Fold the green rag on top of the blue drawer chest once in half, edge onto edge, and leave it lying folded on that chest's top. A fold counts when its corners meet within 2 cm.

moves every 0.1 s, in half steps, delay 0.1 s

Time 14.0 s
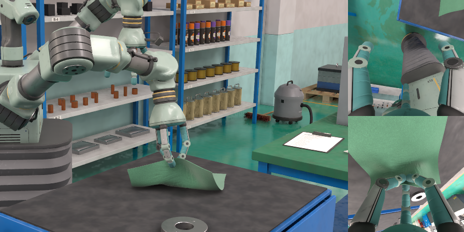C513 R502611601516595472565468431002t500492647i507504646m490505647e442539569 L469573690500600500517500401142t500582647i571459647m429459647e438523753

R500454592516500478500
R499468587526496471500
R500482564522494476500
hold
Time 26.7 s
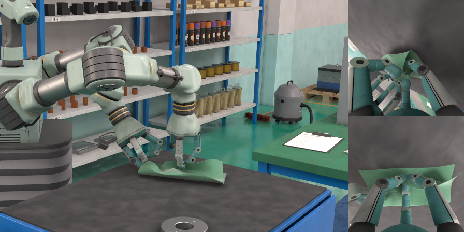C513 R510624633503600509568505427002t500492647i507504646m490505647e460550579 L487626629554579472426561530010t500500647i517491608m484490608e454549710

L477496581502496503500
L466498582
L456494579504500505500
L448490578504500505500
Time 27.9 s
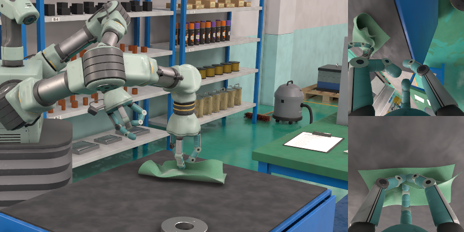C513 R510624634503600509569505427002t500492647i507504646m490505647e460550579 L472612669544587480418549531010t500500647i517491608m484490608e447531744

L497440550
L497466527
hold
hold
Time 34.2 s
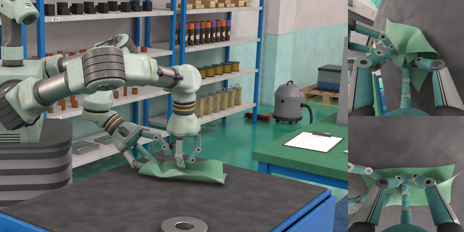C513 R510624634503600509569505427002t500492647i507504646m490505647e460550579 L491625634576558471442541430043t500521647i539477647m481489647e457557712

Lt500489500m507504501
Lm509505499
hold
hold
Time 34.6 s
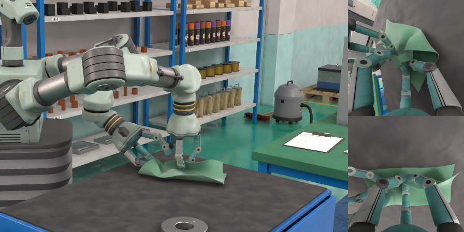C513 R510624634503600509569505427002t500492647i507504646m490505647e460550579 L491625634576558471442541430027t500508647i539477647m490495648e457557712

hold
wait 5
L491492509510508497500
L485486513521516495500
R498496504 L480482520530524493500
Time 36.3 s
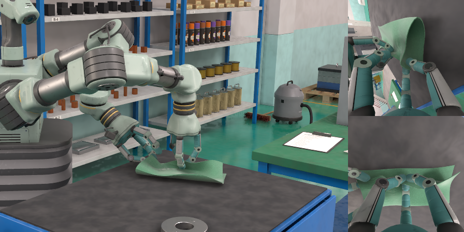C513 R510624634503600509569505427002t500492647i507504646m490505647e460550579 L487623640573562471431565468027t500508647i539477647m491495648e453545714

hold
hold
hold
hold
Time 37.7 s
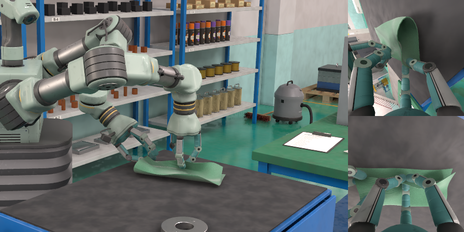C513 R510624635503600509568505427002t500492647i507504646m490505647e460550580 L485624642572564472431569480027t500509648i539477647m491494648e451542713

R495496504 L495498506509506506500
L495500511518512511500
R495496506 L496502515525518517500
L497502517526518518500
L497500512519514513500t500499499
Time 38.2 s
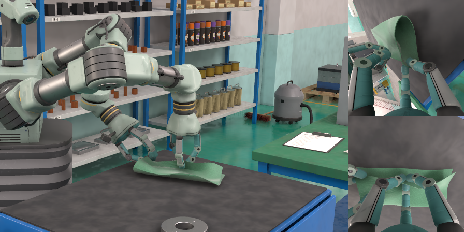C513 R510624635503600509568505427002t500492647i507504646m490505647e460549580 L485625644566570474426566490027t500509648i539477647m492493648e451541716

L496498508511508509500
hold
L497498502
L497498502
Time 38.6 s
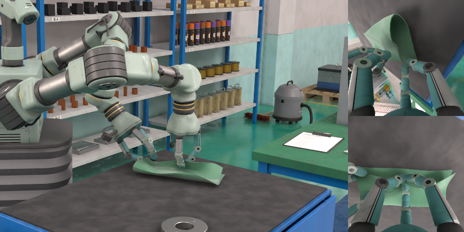C513 R510624635503600509568505427003t500491647i507504646m490505647e460549580 L485625645562575476422563498027t500509647i539477647m492493648e451540717

hold
Lm492498500
hold
Lm492498499
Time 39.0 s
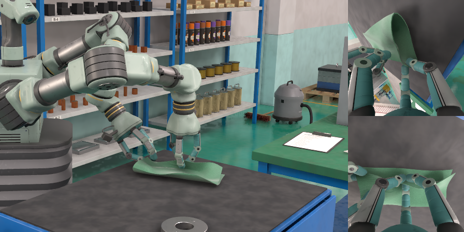C513 R510624635503600509568505427002t500492647i507504646m490505647e460549580 L485625645561575476422563499029t500509647i539477647m489492648e451540717

Lm493497499
Lm493496499
Lm492495499
Lm491495500
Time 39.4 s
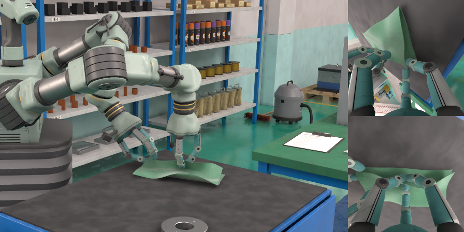C513 R510624635503600509569505427002t500492647i507504646m490505647e460549580 L485625645561575476422563498035t500508647i539477647m480489646e451540717

Lm490494500
hold
hold
L484498519
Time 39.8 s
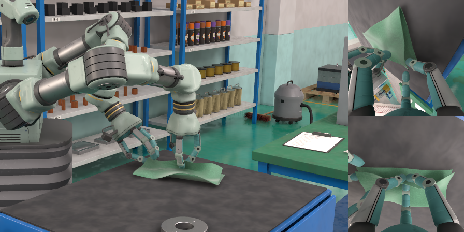C513 R510624635503600509569505427002t500492647i507504646m490505647e460549580 L485625645561575476422563498043t500508647i539477647m470482646e451540717

L472498536
L459494552
L454488556
L453480554
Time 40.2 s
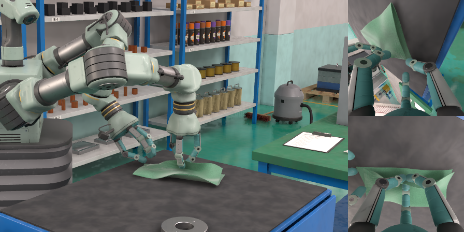C513 R510624635503600509568505427002t500492647i507504646m490505647e460549580 L481625650561575476422563499043t500508647i539477647m469482646e450539719

L455470550
L457462544
L461454541
L463448534501500502500
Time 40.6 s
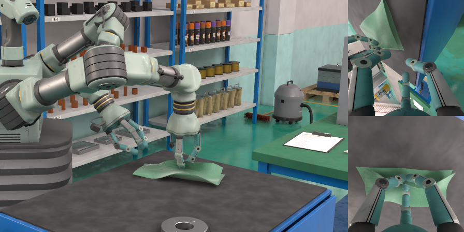C513 R510624635503600509569505427002t500492647i507504646m490505647e460549580 L475621657561575476422563498043t500508647i539477647m469482646e448534725

L466442532
L470438527
L473438524501500502500
L480454517
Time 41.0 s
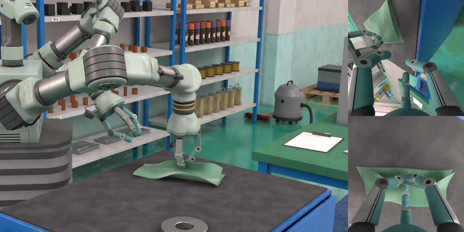C513 R510624635503600509569505427002t500492647i507504646m490505647e460549580 L470612662561576476422562499043t500508647i539477647m469482646e443527731

hold
L494488505
hold
hold
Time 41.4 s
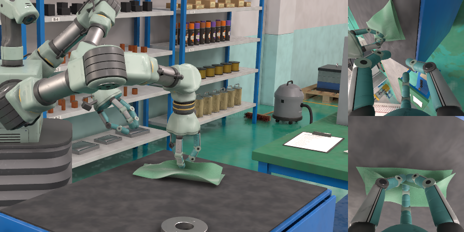C513 R510624635503600509569505427002t500492647i507504646m490505647e460550580 L468608663560576476422562499043t500508647i539477647m469482646e440523735

hold
hold
R492498506
R489502508
R488504511
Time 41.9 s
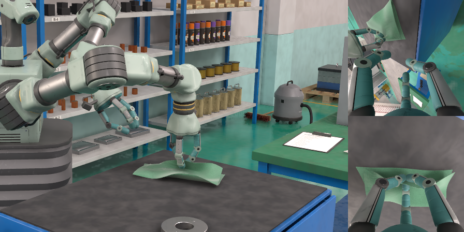C513 R509624635503600509568505427002t500492647i507504646m490505647e460549580 L468608663560576476422562499043t500508647i539477647m469482646e440523735

R488504511
R490502510
R492500506
hold
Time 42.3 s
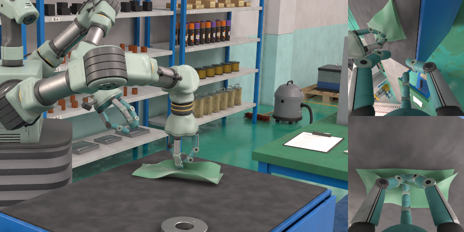C513 R508625637503600509568505427002t500492647i507504646m491505647e460550580 L468608663560576476422562499043t500508647i539477647m469482646e440523735

hold
hold
hold
Rt500491498i507504499m493504499
hold
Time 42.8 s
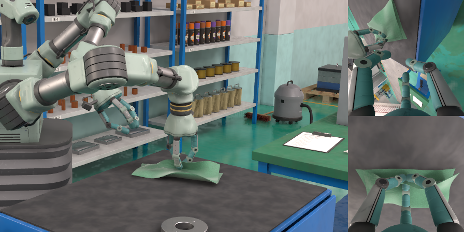C513 R508625637503600509569505427003t500491647i507504646m490505647e460550580 L468608663560576476422562499043t500508647i539477647m469482646e440523735

Rt500490499i507504500
Rt500485501i508505500m492505500
Rt500483501i509506500m491505500
Rt500483502i509506501m491506501
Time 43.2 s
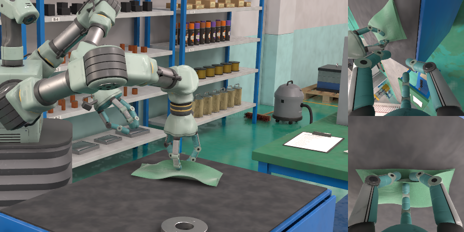C513 R508625637503600509569505427027t500475646i516509645m482510646e460550580 L468608663560576476422562499043t500508647i539477647m469482646e440523735

Rt500487501i511506502
Ri511507501
Ri511506501m498501500
Ri509505500
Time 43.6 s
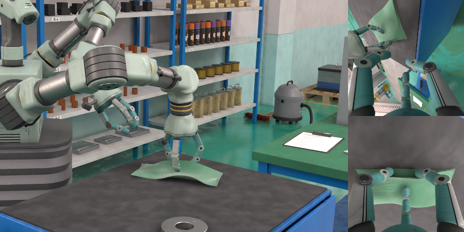C513 R508625637503600509569505427053t500460647i529517647m475515647e460550580 L468608663560576476422562499043t500508647i539477647m469482646e440523735

Rt500499500
hold
hold
hold
R498488531513500498500
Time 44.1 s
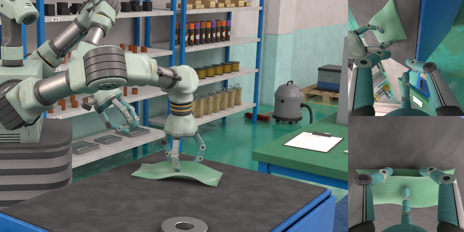C513 R508625637503600509569505427060t500459647i536521647m474515647e460550580 L468608663560576476422562499043t500508647i539477647m469482646e440523735

R498476558525500494500
R499452573531500492500
R500430562527500493500e496500495
R499410533e490482500
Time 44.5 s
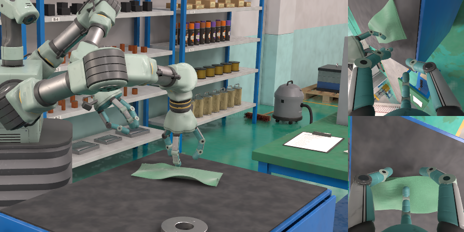C513 R508620646506597522569512429060t500459647i536521647m474515647e460550579 L468608663560576476421562499043t500508647i539477647m469482646e440523735

R498398504504500499500e484468505
R495396479494500502500e479454508
R492402466487500502500e478450514
R493428470488500504500
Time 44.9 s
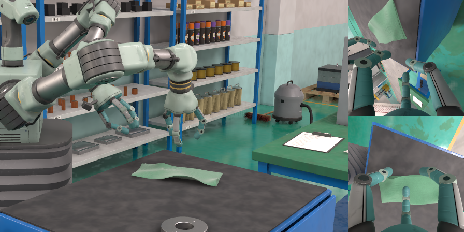C513 R508607645506597524569513429060t500459647i536521647m474515647e458546579 L468608663560576476422562499043t500508647i539477647m469482646e440523735

R494458482
hold
hold
hold
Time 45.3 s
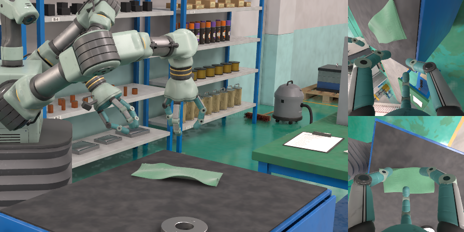C513 R508600642505598519569511428060t500459647i536521647m474515647e455541581 L468608663560576476422562499043t500508647i539477647m469482646e440523735

hold
hold
hold
hold
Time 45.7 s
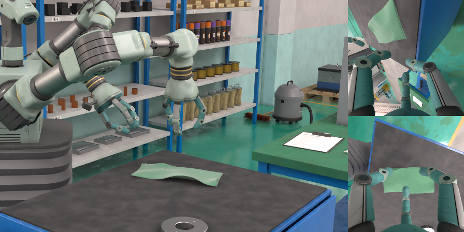C513 R508600642504598519569511428060t500459647i536521647m474515647e455541581 L468608663560576476421562499043t500508647i539477647m469482646e440523735

hold
hold
hold
hold
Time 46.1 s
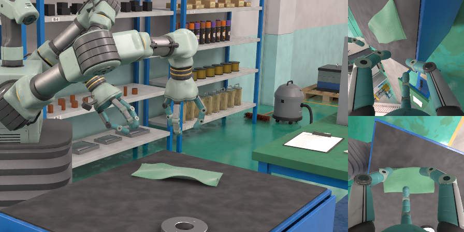C513 R508600642504598519569511428060t500459647i536521647m474515647e455541581 L468608663560576476422562499043t500508647i539477647m469482646e440523735

done
